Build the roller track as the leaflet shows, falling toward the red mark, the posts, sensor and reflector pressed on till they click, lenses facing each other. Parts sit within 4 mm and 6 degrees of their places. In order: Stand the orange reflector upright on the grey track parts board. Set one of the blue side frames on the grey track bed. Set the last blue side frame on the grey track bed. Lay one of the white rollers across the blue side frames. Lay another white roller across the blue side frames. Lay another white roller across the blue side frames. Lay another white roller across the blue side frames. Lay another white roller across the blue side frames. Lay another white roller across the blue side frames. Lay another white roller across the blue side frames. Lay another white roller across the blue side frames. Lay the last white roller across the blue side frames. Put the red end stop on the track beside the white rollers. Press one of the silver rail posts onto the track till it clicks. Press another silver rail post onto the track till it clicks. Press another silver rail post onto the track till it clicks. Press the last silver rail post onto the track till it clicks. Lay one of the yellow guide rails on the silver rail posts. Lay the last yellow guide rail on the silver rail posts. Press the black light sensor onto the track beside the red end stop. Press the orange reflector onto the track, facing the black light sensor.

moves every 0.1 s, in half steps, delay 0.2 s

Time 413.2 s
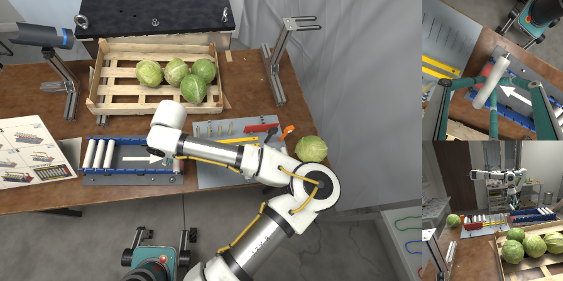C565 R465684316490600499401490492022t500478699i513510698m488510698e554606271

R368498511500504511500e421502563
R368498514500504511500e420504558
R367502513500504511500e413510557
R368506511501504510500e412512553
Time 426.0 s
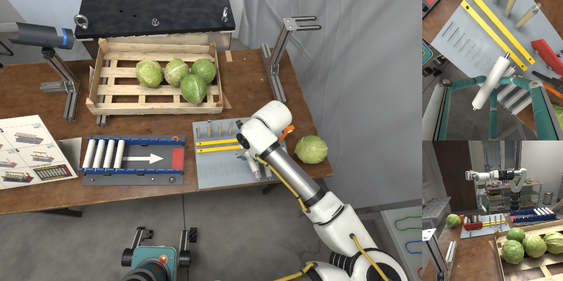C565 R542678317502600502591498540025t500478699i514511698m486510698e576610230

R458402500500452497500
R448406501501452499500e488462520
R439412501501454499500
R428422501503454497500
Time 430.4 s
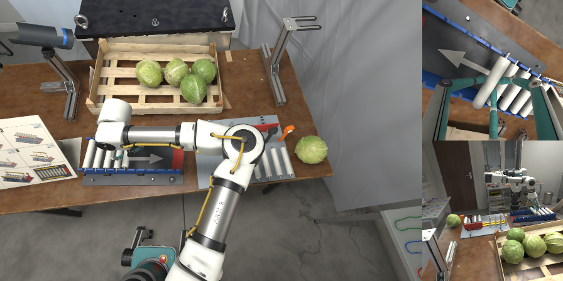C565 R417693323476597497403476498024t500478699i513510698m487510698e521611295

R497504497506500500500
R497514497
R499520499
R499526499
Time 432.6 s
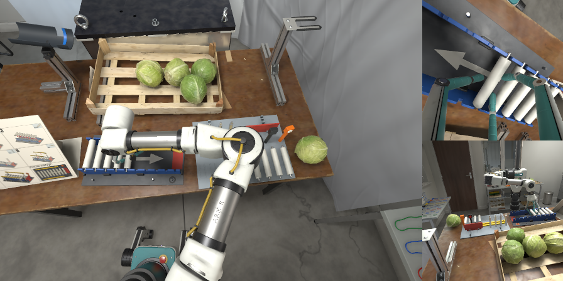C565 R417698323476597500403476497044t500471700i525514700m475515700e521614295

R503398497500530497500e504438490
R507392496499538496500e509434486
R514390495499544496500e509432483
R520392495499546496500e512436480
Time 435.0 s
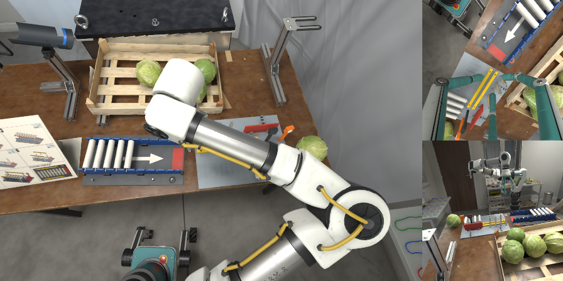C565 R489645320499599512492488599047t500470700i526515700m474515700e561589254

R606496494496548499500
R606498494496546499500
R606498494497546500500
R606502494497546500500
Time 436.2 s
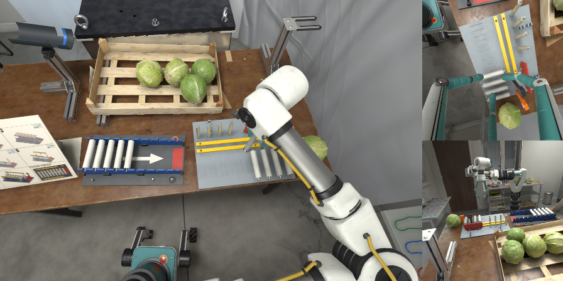C565 R541653318503600504566495575047t500470700i526515700m474515700e574603233

R540596498499546501500
R531600498499546501500
R524604496499546501500
R518604496500546503500
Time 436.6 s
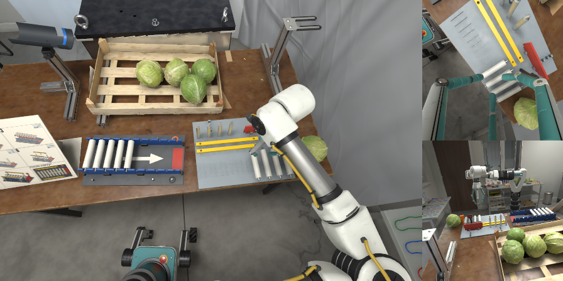C565 R551668318503600501584497553047t500470700i526515700m474515700e576609230

R513602496500546503500
R509596497500542503500e503514497
R504582499501532501500e500510500
R500564497501522501500
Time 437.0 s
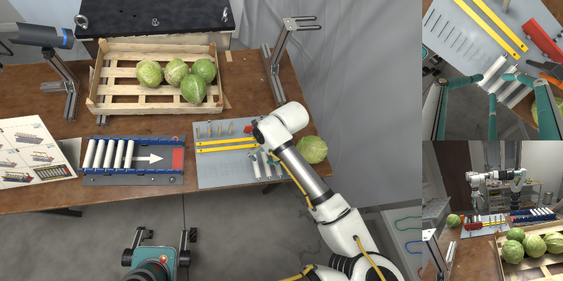C565 R555686318501600500596499529047t500470700i526515700m474515700e577613228

R497540497
hold
hold
hold
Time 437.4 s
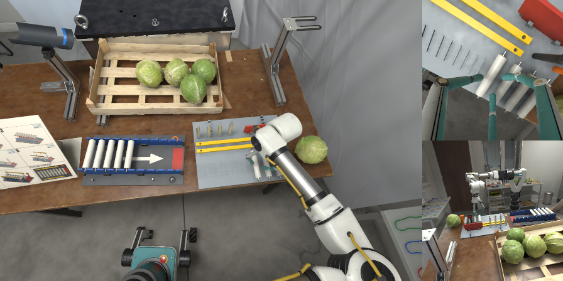C565 R556699318500600499599500513047t500470700i526515700m474515700e577615229

hold
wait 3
R497494497
hold
hold
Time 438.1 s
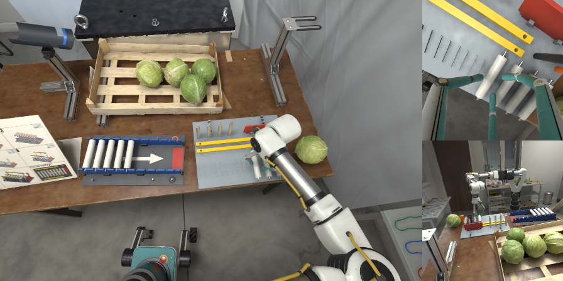C565 R555700318500600500599500513047t500470700i526515700m474515700e577615229

hold
hold
R499516499
R497532500
R497542500
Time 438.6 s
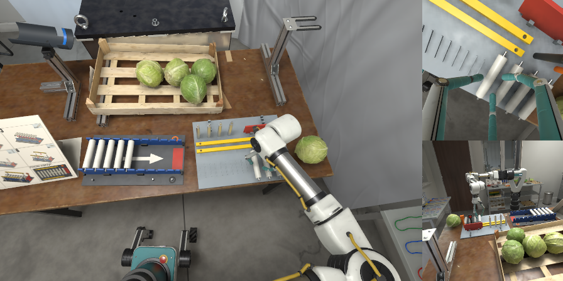C565 R555700318500600500599500513047t500470700i526515700m474515700e577615228

R497540500
R499524499
R499512499
hold
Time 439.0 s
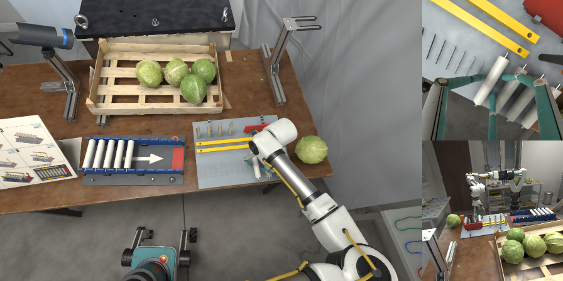C565 R555707318500600499599500513047t500470700i526515700m474515700e576616230

Rt500503500i497498500m503498500
Rt500509500i492495500m508495500
Rt500502499i498499499m502499499
Rt500506499i493496498m508495498
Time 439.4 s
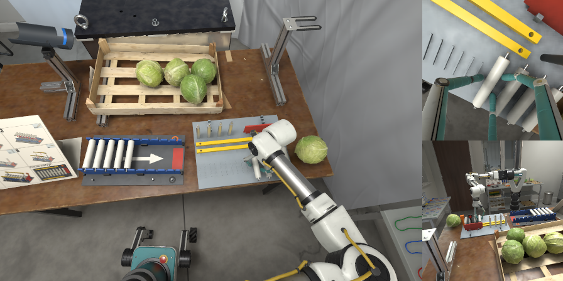C565 R555708318500600500599500513039t500475700i522513700m477513700e576616230

Rt500508498i490494497m510494497
hold
Rt500508498i493495498m507495498
hold
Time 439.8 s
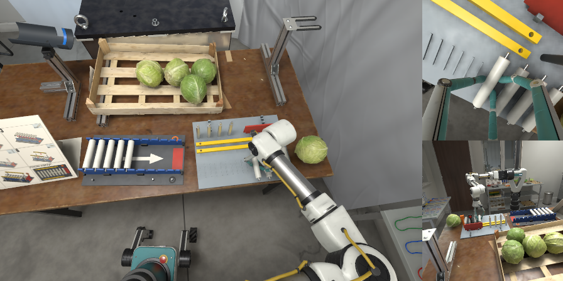C565 R555708318500600500599500513028t500477699i516511698m484511698e576616230

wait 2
R499484499
R497472497
R497462497
R497460497
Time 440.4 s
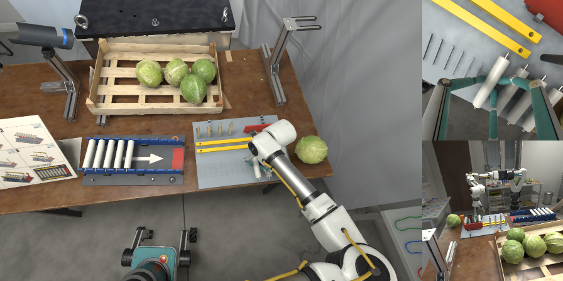C565 R555707318500600500599500513025t500477699i513511698m487510698e576616230

R499462499
R499466499
R499476499
R497486497
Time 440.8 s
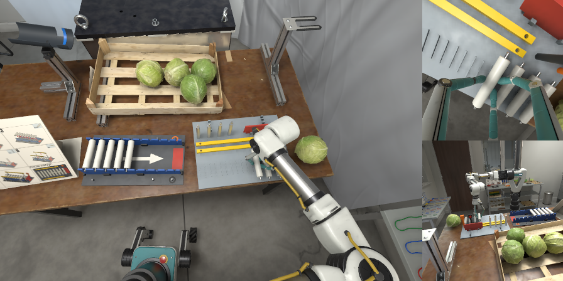C565 R555701318500600500599500513025t500477699i513511698m487510698e577615229

hold
hold
R496474499501496499500
R496450499501488499500
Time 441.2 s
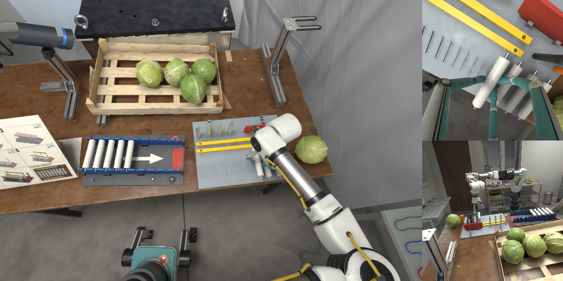C565 R555699318500600500599500513025t500477699i513511698m487510698e577615229

R494424500500476497500
R493410499500466497500e500480500
R489400500500458497500e499478504
R483396497500454497500e500478506
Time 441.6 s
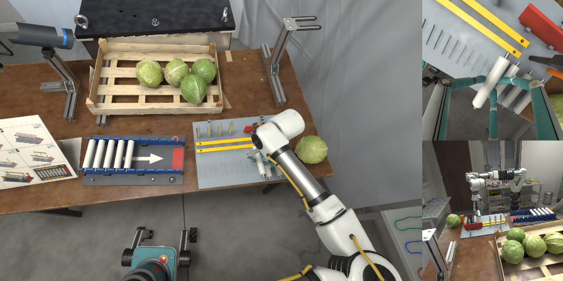C565 R555689318501600500597499524025t500477699i513511698m487510698e577613228

R477394497501452496500e496478510
R472396500501452496500e493474510
R465396498501452496500
R456400498500454497500
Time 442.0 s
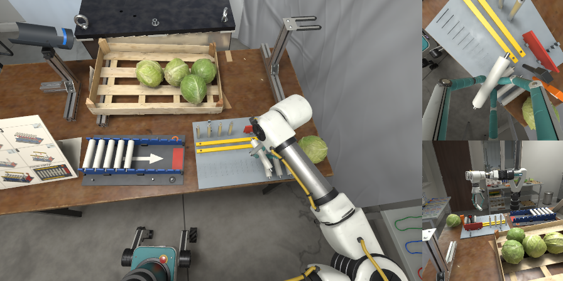C565 R553674318503600502588497547025t500477699i513511698m487510698e576611228

R446404499500454497500
R436412501503454497500
R425422501503452497500
R417434500503452497500
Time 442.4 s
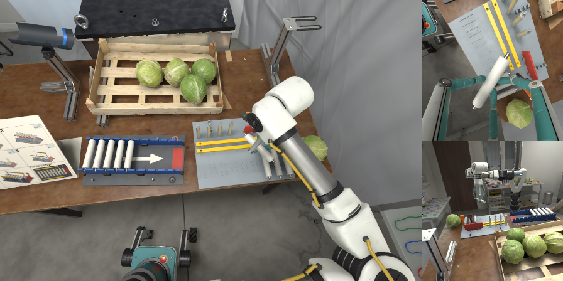C565 R545657318504600503572495569025t500477699i513511698m487510698e575605231

R408448500501452499500e484466530
R400462500501452499500
R397476500501452499500
R394486500504452499500
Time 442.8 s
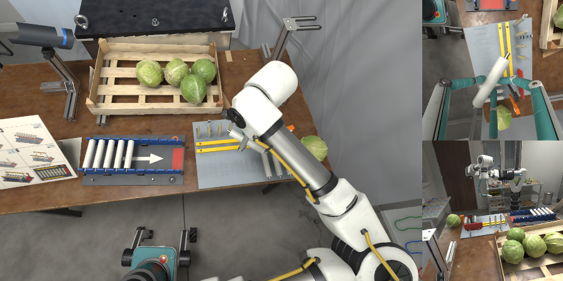C565 R529646319504600507546492588025t500477699i513511698m487510698e572598238

R392494502503452500500
R392496502503454500500e478480538
R392496502503454500500e474474539
R394496500504452501500
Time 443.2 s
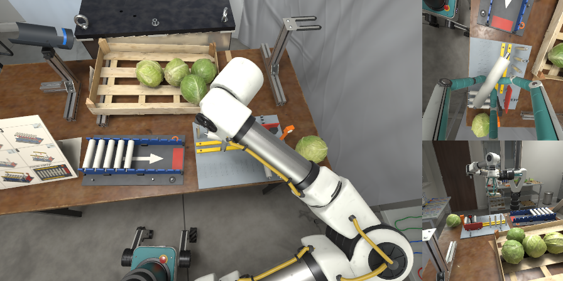C565 R513645320503600509523490597025t500477699i513511698m487510698e569595244

R394496500504452501500
R394498500504452501500
R394498500504452501500
R394498500504452501500e463480545
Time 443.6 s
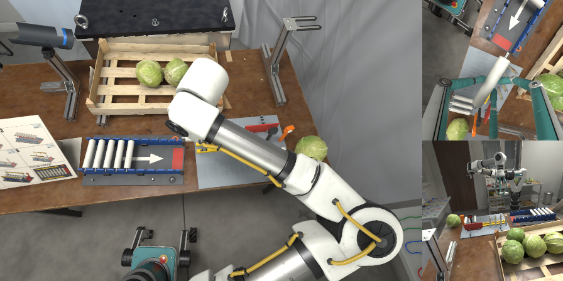C565 R495645321500599512495488599025t500477699i513511698m487510698e563590251

R394496500504452501500
R394496500504452501500
R392498502503452503500
R394500503503452503500
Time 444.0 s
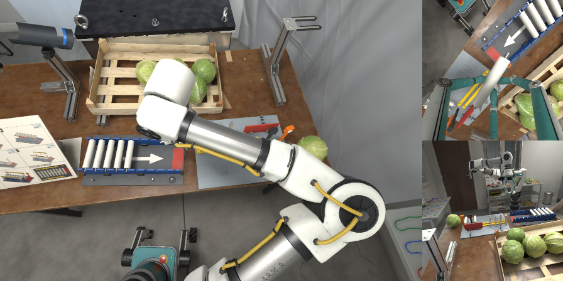C565 R477645321496599514467486593025t500477699i513511698m487510698e556586260

R395502502503454503500
R395506502504454504500e451498548
R397516500504452504500e450500546
R401528502503452503500
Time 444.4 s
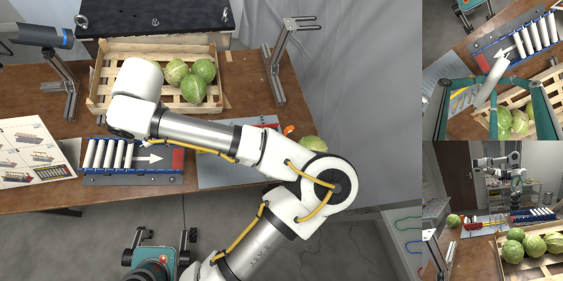C565 R459645322491599513443484581025t500477699i513511698m487510698e547584270

R408542503503452503500
R415556502503452503500
R425568501504452504500
R436578501503452506500
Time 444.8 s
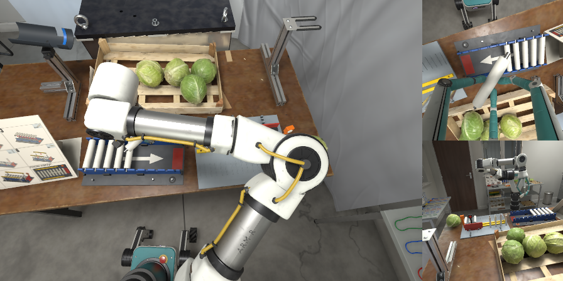C565 R441652323486598511421482558025t500477699i513511698m487510698e536586281

R448588501503452506500e483556531
R459594501501452504500
R469598500501452504500
R475598500501454504500
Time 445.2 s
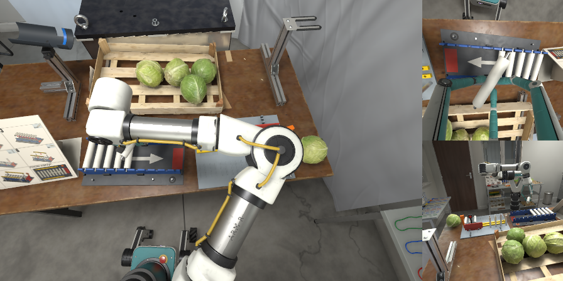C565 R432665323481598508409479537025t500477699i513511698m487510698e532593286

R483596500501456504500
R489590500501458504500e503558509
R493578499503468503500e500546506
R496562499501478501500
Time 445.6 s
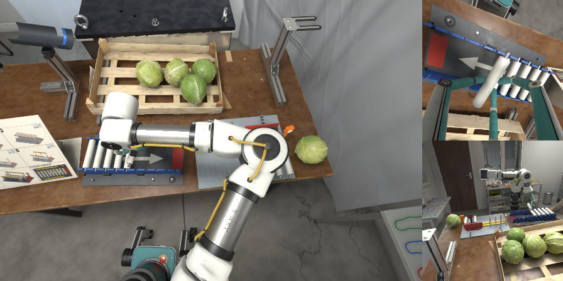C565 R427682323477597503403477511025t500477699i513511698m487510698e530604290

R497538497
hold
R499504499
hold
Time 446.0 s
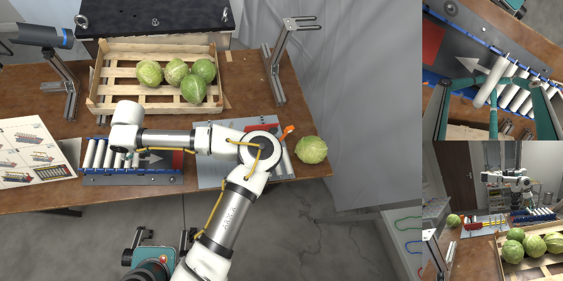C565 R427692323476597500403476498025t500477699i513510698m487510698e529610291

hold
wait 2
R496500499501500501500
R496504499503500503500
R496514499
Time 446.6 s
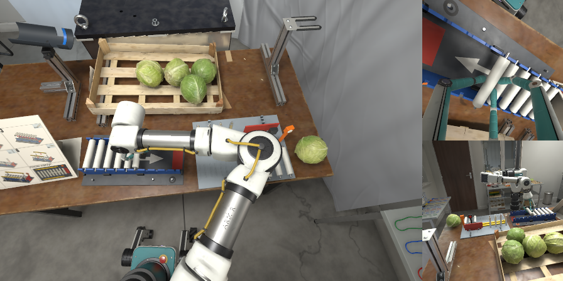C565 R427693323476597500403476498025t500477699i513510698m487510698e530611291

R497522497
R499526499
R499526499
hold
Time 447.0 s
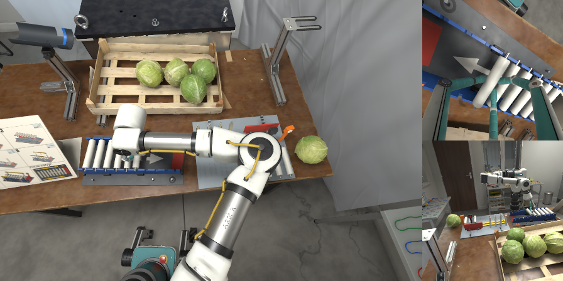C565 R426696323475597501403475498025t500477699i513511698m487510698e530613291

R499508499
hold
hold
hold
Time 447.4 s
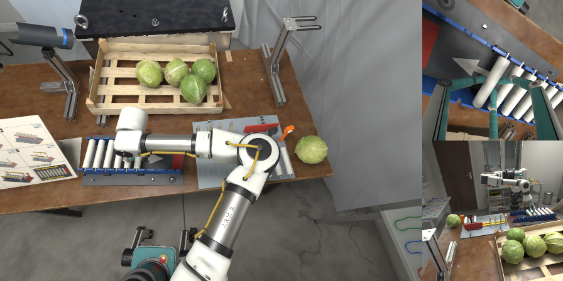C565 R427698323475597501403475498025t500477699i513511698m487510698e530614291

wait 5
R499500499t500506498i498496499m502496499
Rt500502499i503499500m497499500
Rt500496500i509502501m491502501
Rt500495501i511503502m490503502
Rt500495501i510503502m490503502
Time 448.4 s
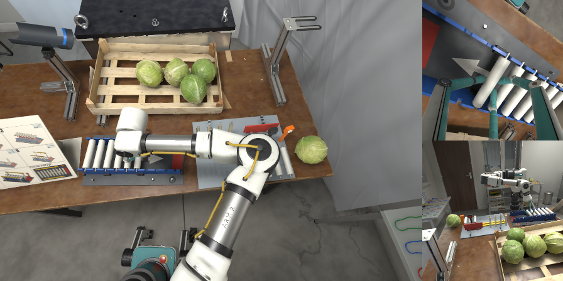C565 R427699323475597501403475498026t500477699i514511698m486511698e530615291

Ri504502501m496502501
R499486496t500499500i500501500m499501500
R497466497
R497440497501506499500t500499500i501501500m499501500
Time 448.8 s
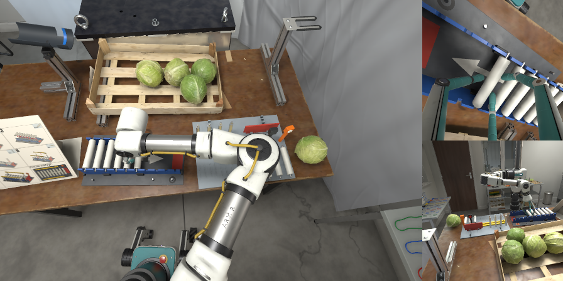C565 R427699323475597501403475498044t500471700i525514700m475514700e530615291

R500420497500514497500e503452494
R501406496500524497500e503442492
R506396497499534496500e503434489
R511392497499542496500
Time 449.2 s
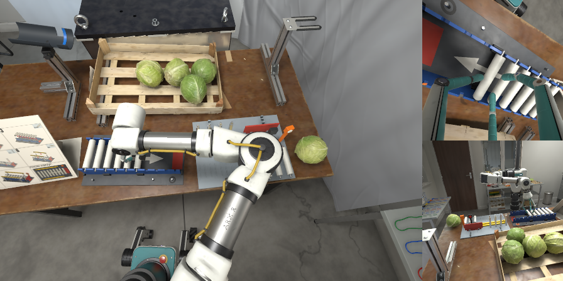C565 R427691323475597502403475501046t500471700i525515700m474514700e530610290

R518390496499546496500
R526392495499548496500
R534394495499548496500
R545402495499546496500e523444466
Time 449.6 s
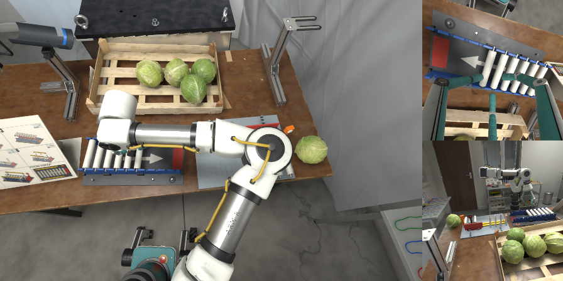C565 R429673323478597507405477523046t500470700i526515700m474515700e531599288

R557408495499546496500e534448458
R572420494497546497500e543458452
R582432495497546497500e549470450
R592448494496548496500e552482450
